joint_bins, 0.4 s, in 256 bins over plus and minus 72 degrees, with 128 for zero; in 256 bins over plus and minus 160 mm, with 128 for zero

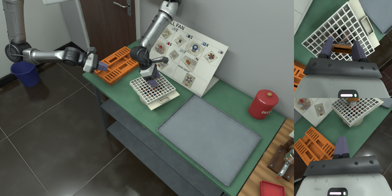R joints 11 22 -47 112 -134 44 -25, 391 40 178, 30 83 -47, 94 -34 0, 0. L joints 76 36 -115 93 49 -74 -51, 542 263 138, 28 38 -88, 80 -60 0, 53. Torso joints 556. Base. Camera 1251 -92 958, -58 25 -77, 39 92 0

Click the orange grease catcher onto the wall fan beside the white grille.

128 128 128 128 128 128 128 0 130 129 128 128 128 130 123 123 128 128 128 128
